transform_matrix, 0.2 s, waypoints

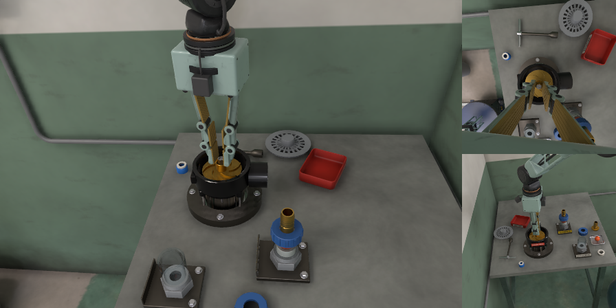R 830 590 939, 0 0 -100, 97 -22 0, 21. Camera 941 -37 1426, -11 78 -61, 99 9 -6
matrix: 0.223 0.975 -0.004 0.830 0.975 -0.223 0.004 0.590 0.003 -0.004 -1.000 0.939; gripper: 0.021

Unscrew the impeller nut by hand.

matrix: 0.560 0.828 -0.001 0.830 0.828 -0.560 0.005 0.590 0.004 -0.004 -1.000 0.939; gripper: 0.020
